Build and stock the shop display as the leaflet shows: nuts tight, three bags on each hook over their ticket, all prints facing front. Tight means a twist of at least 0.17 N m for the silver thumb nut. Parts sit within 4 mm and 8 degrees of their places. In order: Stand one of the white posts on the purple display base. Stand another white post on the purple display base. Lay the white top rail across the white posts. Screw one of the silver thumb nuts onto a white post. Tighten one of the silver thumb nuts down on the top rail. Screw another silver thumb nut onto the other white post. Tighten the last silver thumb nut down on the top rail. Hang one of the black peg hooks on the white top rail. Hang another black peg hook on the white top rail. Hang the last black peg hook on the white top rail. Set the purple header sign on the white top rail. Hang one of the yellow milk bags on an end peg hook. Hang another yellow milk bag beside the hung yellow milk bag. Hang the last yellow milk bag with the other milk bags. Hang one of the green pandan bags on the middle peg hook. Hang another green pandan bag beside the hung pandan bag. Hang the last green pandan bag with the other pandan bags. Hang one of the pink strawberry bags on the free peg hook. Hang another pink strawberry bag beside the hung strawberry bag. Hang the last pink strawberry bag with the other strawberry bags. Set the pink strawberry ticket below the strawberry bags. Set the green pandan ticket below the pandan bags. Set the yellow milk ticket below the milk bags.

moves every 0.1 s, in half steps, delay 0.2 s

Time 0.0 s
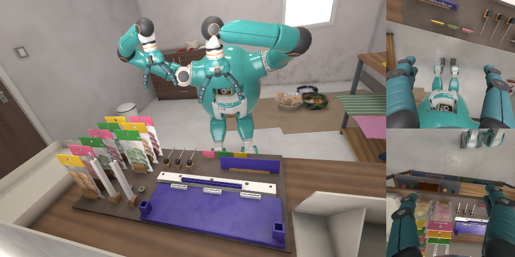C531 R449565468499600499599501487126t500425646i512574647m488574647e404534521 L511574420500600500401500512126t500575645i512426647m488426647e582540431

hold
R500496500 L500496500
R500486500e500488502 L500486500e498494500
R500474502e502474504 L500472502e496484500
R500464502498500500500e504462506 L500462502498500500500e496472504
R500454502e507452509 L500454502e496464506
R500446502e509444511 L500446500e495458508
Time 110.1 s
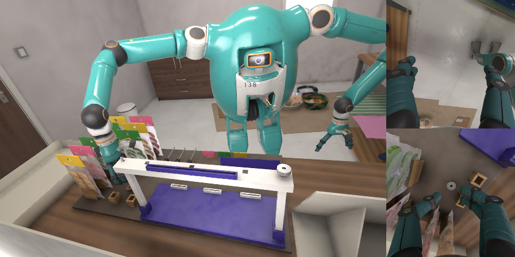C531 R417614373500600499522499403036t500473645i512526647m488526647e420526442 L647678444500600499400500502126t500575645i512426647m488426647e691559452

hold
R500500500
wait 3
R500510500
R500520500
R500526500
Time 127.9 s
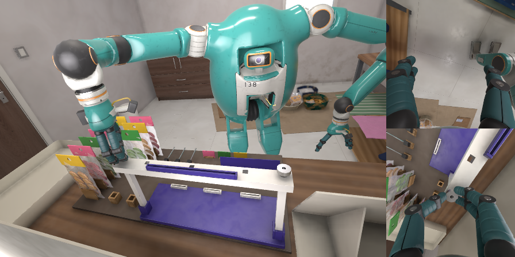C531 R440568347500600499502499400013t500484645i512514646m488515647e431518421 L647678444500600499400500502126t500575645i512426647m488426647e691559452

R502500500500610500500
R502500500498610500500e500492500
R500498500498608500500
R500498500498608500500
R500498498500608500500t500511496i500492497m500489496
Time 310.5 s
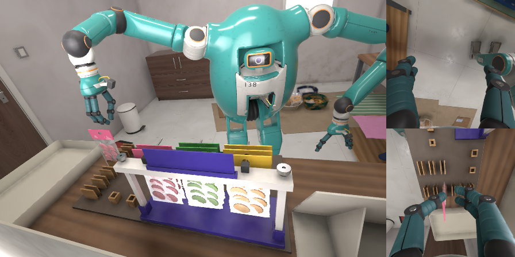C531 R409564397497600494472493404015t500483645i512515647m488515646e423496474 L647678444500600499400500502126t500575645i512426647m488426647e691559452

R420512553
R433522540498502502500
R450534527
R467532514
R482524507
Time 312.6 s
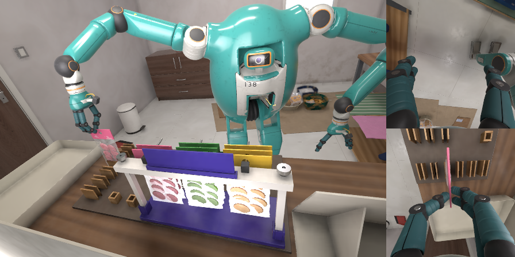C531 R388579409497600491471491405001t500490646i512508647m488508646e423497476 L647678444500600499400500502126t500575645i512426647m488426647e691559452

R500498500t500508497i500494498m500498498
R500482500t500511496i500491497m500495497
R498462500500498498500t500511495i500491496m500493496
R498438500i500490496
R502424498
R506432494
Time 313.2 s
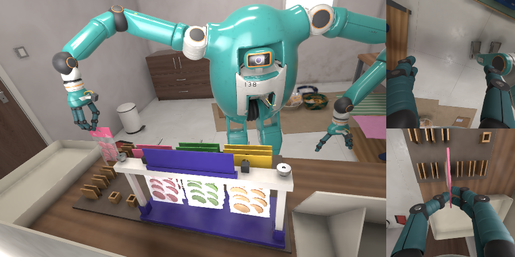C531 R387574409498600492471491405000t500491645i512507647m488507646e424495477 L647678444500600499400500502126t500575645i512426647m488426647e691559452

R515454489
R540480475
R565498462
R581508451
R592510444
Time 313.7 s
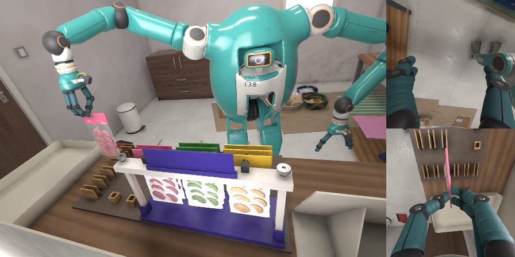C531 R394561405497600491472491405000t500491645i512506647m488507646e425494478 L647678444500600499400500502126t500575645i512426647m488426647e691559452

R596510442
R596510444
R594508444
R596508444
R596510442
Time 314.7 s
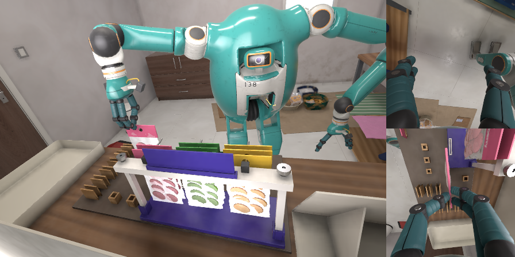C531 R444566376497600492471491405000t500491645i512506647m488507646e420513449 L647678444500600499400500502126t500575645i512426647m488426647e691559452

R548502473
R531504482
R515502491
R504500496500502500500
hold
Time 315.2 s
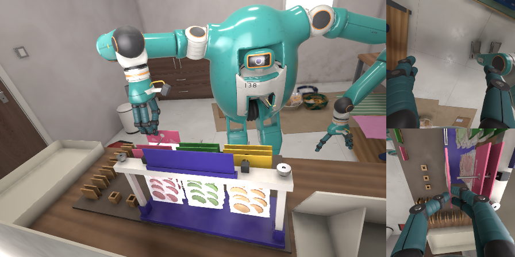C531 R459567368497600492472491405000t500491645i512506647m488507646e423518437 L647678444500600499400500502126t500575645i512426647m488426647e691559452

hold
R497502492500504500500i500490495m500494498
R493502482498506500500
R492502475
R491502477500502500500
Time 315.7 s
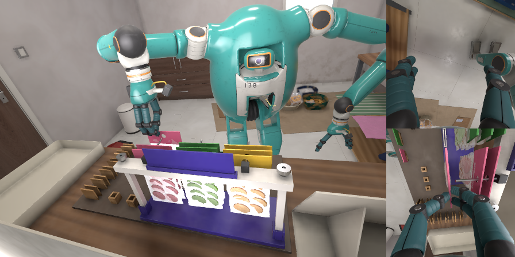C531 R458567367497600492469491405000t500491645i512506646m488507646e423519435 L647678444500600499400500502126t500575645i512426647m488426647e691560452

R493506482
R497508486
hold
hold
R500500500
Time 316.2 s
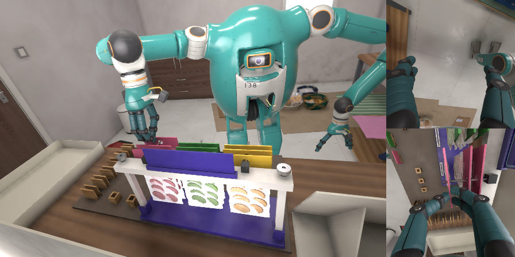C531 R457569362497600492467491406000t500491645i512506646m488508646e424521432 L647678444500600499400500502126t500575645i512426647m488426647e691560452

hold
Rt500507497i500493497m500495498
Rt500502499i500498499m500498499
Rt500499500i500501500m500501500
Rt500498500i500502500m500502500
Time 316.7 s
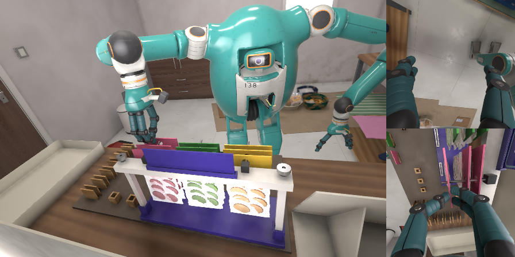C531 R457569362497600491467491406000t500491645i512506646m488508646e424521432 L647678444500600499400500502126t500575645i512426647m488426647e691560452

Rt500497500i500503500m500504500
Rt500496500i500504500m500504500
hold
Ri500504500
Ri500503500m500502500
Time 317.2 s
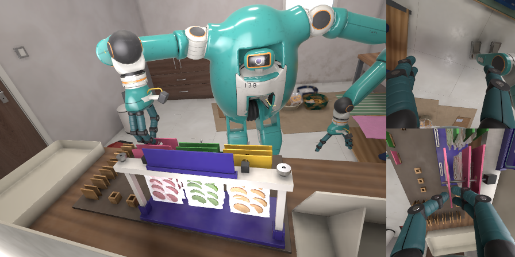C531 R457569362497600491467491406006t500487645i512510647m488512646e424521432 L647678444500600499400500502126t500575645i512426647m488426647e691560452

Rt500499500
Ri500502500
R500498502
R500496502
R502486502
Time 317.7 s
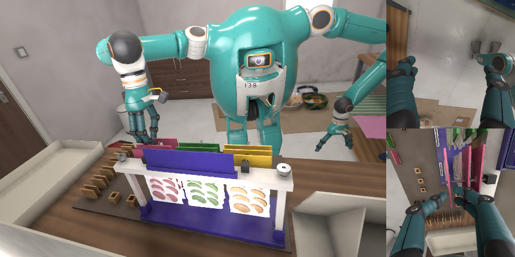C531 R457569362497600491467491406011t500485645i512513647m488514646e424521432 L647678444500600499400500502126t500575645i512426647m488426647e691560452

R504476504
R515478511504498498500
R529488518508494499500
R539498519510492497500
R537504516510492497500
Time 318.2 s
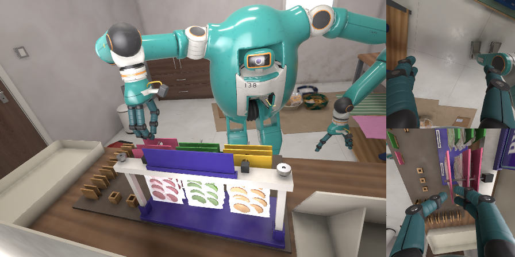C531 R459564364497600493469493405012t500485645i512514647m488514646e425520432 L647678444500600499400500502126t500575645i512426647m488426647e691560452

R522510507508496499500
R504514496
R495512486
R493506482
R493500480
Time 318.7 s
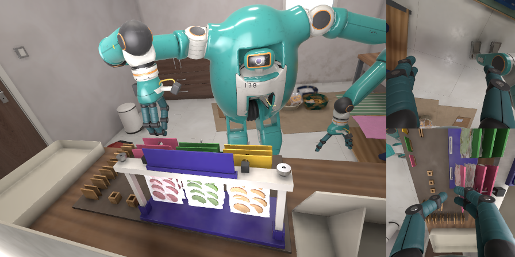C531 R465566366499600499473499404012t500485645i512514647m488514646e426522428 L647678444500600499400500502126t500575645i512426647m488426647e691560452

R495500484
R497500490
hold
hold
hold
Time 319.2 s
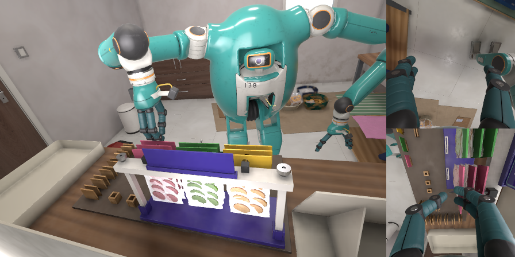C531 R463567362499600500472499404011t500485645i512514646m488514646e427523426 L647678444500600499400500502126t500575645i512426647m488426647e691560452

hold
hold
hold
hold
hold
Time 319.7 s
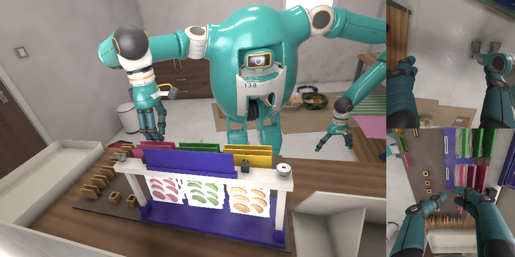C531 R463567362499600499472499404011t500485645i512514646m488514646e427523426 L647678444500600499400500502126t500575645i512426647m488426647e691560452

R501488512
R502478526t500498500i500502500m500502500
R510484537
R517504541i500501500
R529534542498500500500
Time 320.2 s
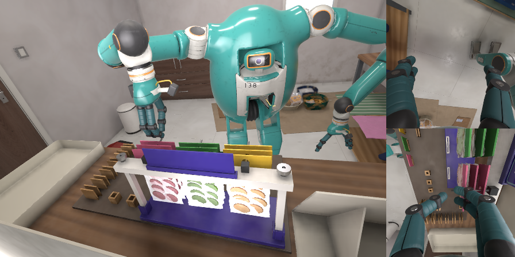C531 R464564366499600499472499404013t500484645i512515646m488514646e426521429 L647678444500600499400500502126t500575645i512426647m488426647e691559452

R539560545
R545576549
R549580551498502498500
R551582553
R548582555498500500500
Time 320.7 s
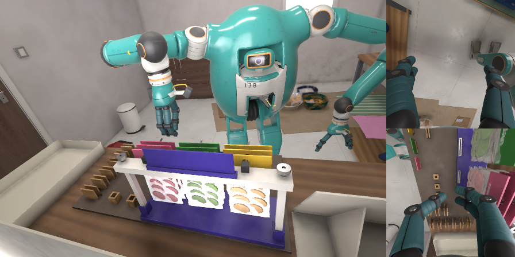C531 R473577378498600498472498404015t500483645i512515646m488516646e423524434 L647678444500600499400500502126t500575645i512426647m488426647e691560452

R551582553498500500500e502530494
R551582553498502500500
R547580553
R542578557
R532564554498500500500
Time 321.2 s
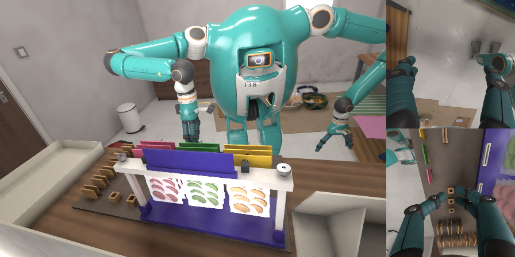C531 R485597391498600496471495404015t500483645i512515646m488516646e423531433 L647678444500600499400500502126t500575645i512426647m488426647e691559452

R523552548
R514538537
R508524525
R505512512
hold
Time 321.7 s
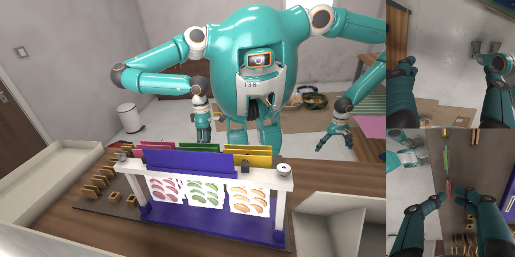C531 R493614404498600495471494405015t500483645i512515646m488516646e425544432 L647678444500600499400500502126t500575645i512426647m488426647e691559452

hold
hold
R496514496
R494528494t500504500i500496500m500497500
R496530494502500500500t500505500i500495500m500496500
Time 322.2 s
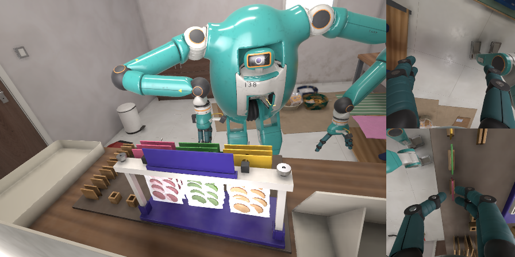C531 R493616405498600495471494405015t500483645i512515646m488516646e425545433 L647678444500600499400500502126t500575645i512426647m488426647e691559452

R498522494
R500512498t500505500i500495500m500496500
Rt500505500i500495500m500496500
R500502500t500505500i500495500m500496500
Rt500505500i500495500m500496500
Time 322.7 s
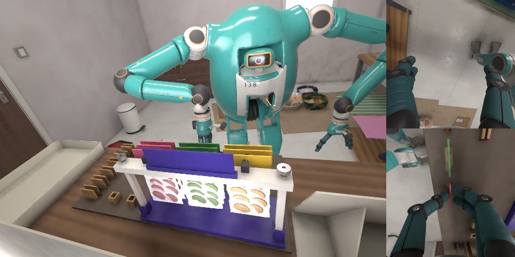C531 R493621404498600496471495404003t500490645i512509647m488511646e425548432 L647678444500600499400500502126t500575645i512426647m488426647e691559452

Rt500499500i500500499m500496500
Rt500502499i500498499m500499500
Rt500505498i500495498m500498499
Rt500509496i500493498m500496498
Rt500510496i500492497m500494497
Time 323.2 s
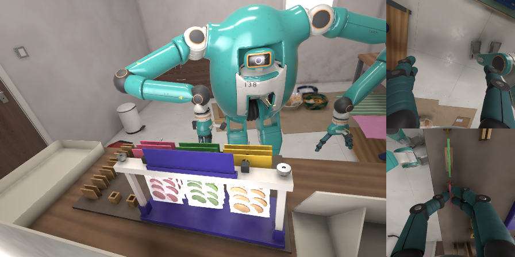C531 R493622404498600496471495405001t500491646i512508647m488508647e426548432 L647678444500600499400500502126t500575645i512426647m488426647e691559452

hold
hold
R498486498
R497470492
R488460473498500502500
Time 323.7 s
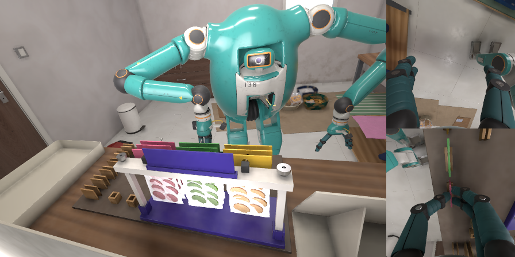C531 R492621404498600496471495405000t500492645i512508647m488508646e425547432 L647678444500600499400500502126t500575645i512426647m488426647e691559452

R477458454496500504500
R456468439486500507500
R438480432475500512500
R427490429471500514500
R424494431469500516500
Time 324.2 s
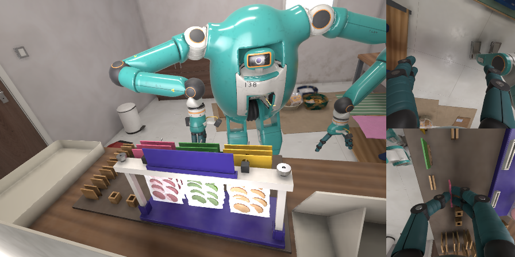C531 R483611391493599485471484406000t500492645i512508647m488508646e423539434 L647678444500600499400500502126t500575645i512426647m488426647e691559452

R434498437471500514500
R448502444477500511500
R461508451486500507500e500494500
R475514458492500503500e505502492
R484514465
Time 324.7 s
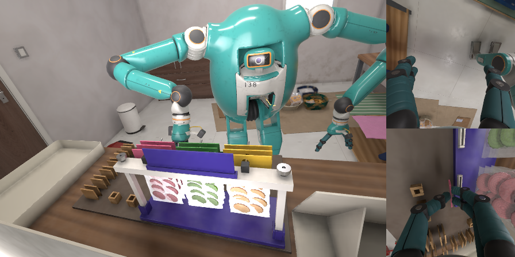C531 R467611374483592464474461412000t500492645i512508647m488508646e421536438 L647678444500600499400500502126t500575645i512426647m488426647e691559452

R490516475
R497510488
R500502496
hold
hold
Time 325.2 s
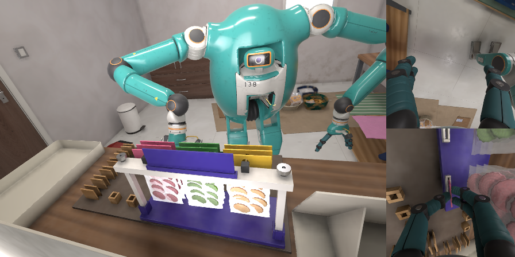C531 R465614368482591463474459412000t500492645i512508647m488508646e422538437 L647678444500600499400500502126t500575645i512426647m488426647e691559452

hold
R500504498500504498500
R500506498500506496500
R500506500500506496500
R500504502
R502504502
R504504500
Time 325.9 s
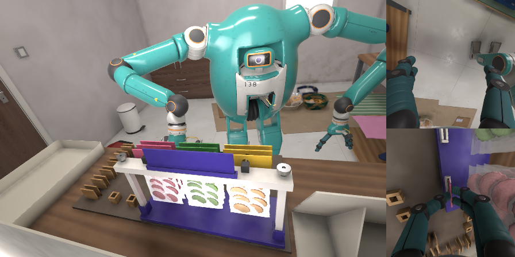C531 R465615368483592464470460413000t500492645i512508647m488508646e422539437 L647678444500600499400500502126t500575645i512426647m488426647e691559452

R502504500500500498500
R500502500500498496500
R498502500498498494500
R496502500499498492500
hold
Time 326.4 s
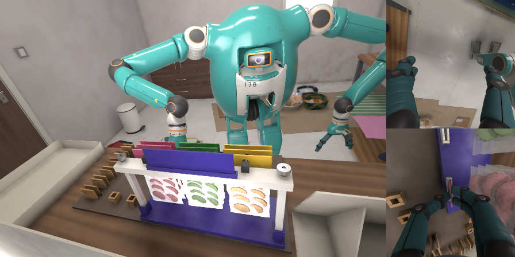C531 R466616368485592464470461413000t500492645i512508647m488508646e422539437 L647678444500600499400500502126t500575645i512426647m488426647e691559452

hold
hold
R500502498498498502500t500507497i500493497m500495498
R500502496494496504500t500505498i500494498
R500504496492494505500i500495498m500496498
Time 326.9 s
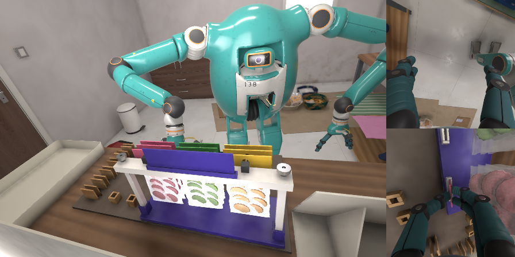C531 R465616368488592463469461413000t500492645i512508647m488508646e421538439 L647678444500600499400500502126t500575645i512426647m488426647e691559452

R498506496490496505500t500504498
R498508496488498505500i500495498m500497499
R498508496486498505500
R500506498486498505500t500504499
R500504498488500505500t500503499i500495498
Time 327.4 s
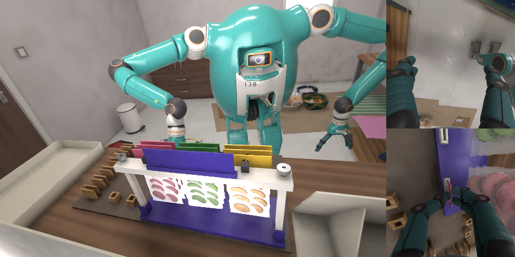C531 R465617367485588454474452416000t500492645i512508647m488509646e421540440 L647678444500600499400500502126t500575645i512426647m488426647e691559452

R500504498492500503500
hold
hold
R500502498t500502500i500496499m500497499
R498500498t500501500i500499500m500499500
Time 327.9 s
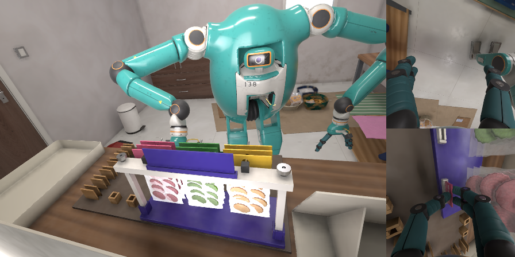C531 R465618366483583447476445420000t500492645i512509648m488509647e421542441 L647678444500600499400500502126t500575645i512426647m488426647e691559452

Rt500499500i500501500m500501500
Rt500498500i500502500m500502500
R500500500t500496500i500503499m500503499
Rt500495500i500504499m500504499
hold
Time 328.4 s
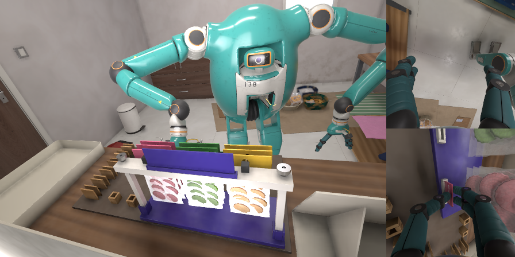C531 R465618366483583447476445420002t500491645i512511648m488511648e421542441 L647678444500600499400500502126t500575645i512426647m488426647e691559452

Rt500497500m500501500
R500498500i500500499
R500486504
R503472510
R512466527
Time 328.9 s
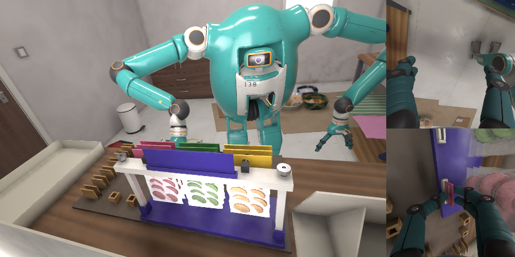C531 R465617366483583447476445420011t500486645i512514647m488514647e421541441 L647678444500600499400500502126t500575645i512426647m488426647e691559452

R525468544504502498500t500498500i500502500m500502500
R547476547512502495500
R569484543522500493500t500498500
R584490538531500490500e524520443
R590490538533500490500e530524434
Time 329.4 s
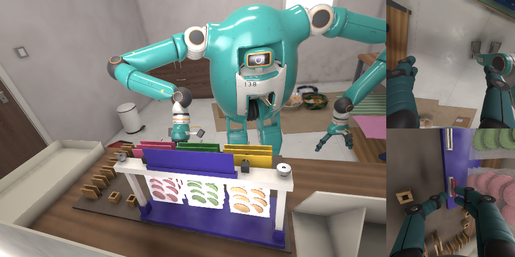C531 R472610376485587452474450417014t500484645i512515646m488515647e421538440 L647678444500600499400500502126t500575645i512426647m488426647e691559452

R594492540533500490500e539530430
R594494540533500490500
R585504544533502490500
R577514549529502492500
R557524550518500493500
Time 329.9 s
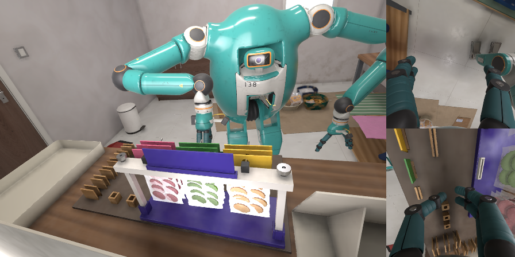C531 R497608388493598480471479407015t500484645i512516646m488516647e432547422 L647678444500600499400500502126t500575645i512426647m488426647e691559452

R535532544508500497500
R518528533
R511520523
R503510510
R502504504
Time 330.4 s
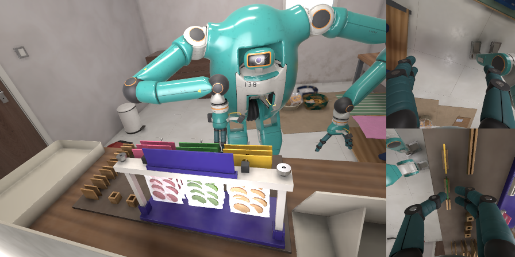C531 R508615399496600492470491405015t500484645i512516646m488516647e437555419 L647678444500600499400500502126t500575645i512426647m488426647e691559452

hold
hold
R498514498500498498500
R496528496t500504500i500496500m500496500
R496530498502498500500t500505500m500495500
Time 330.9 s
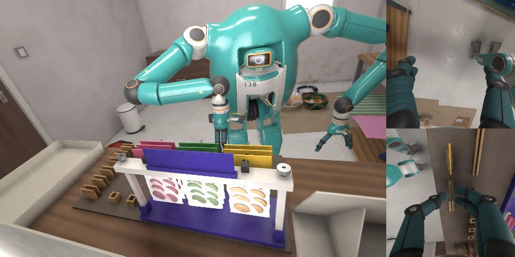C531 R508617400497600492471491405015t500484645i512516646m488516647e437556420 L647678444500600499400500502126t500575645i512426647m488426647e691559452

R498522498i500495500m500495500
R500512498500498500500t500505500i500495500m500495500
Rt500505500i500495500m500495500
Rt500505500i500495500m500495500
Rt500505500i500495500m500495500
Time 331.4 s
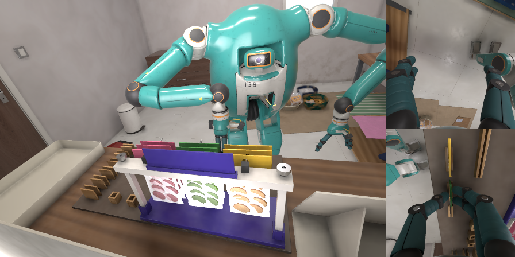C531 R508622399497600492472492404002t500490645i512510647m488509647e437558421 L647678444500600499400500502126t500575645i512426647m488426647e691559452

Rt500502499i500499499m500498499
Rt500505497i500496498m500496498
Rt500508495i500494496m500493496
R498488498
R499474492t500509496i500493497
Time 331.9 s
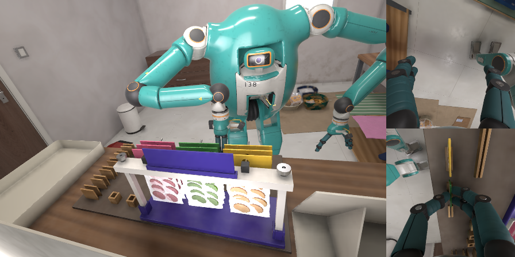C531 R508622399497600492472492404000t500492645i512508646m488508647e437558421 L647678444500600499400500502126t500575645i512426647m488426647e691559452

R494462476i500494498
R485458455496500502500
R474466432487502507500t500508497
R468478414477502511500e501474488
R466488408471502514500e503480488
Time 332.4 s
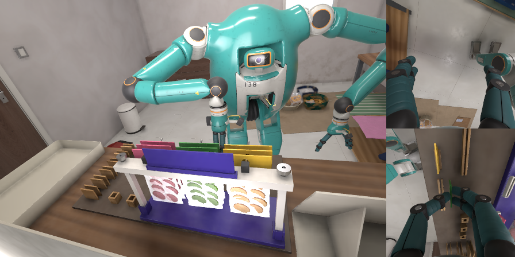C531 R504613390495599488472487405000t500492645i512508646m488507646e436552419 L647678444500600499400500502126t500575645i512426647m488426647e691559452

R466494410471502514500
R471498422475502512500
R474502436481500511500
R481508447487500507500
R485514455492500503500
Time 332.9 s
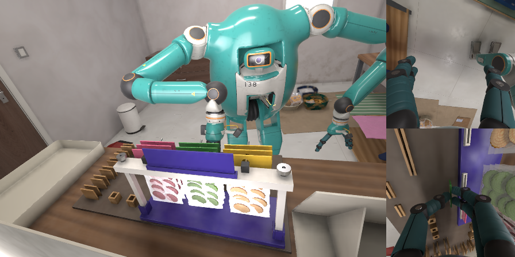C531 R497611369484593468473465411000t500492645i512508646m488507646e437549417 L647678444500600499400500502126t500575645i512426647m488426647e691559452

R488516467
R491514477
R497508488
R498502496
hold
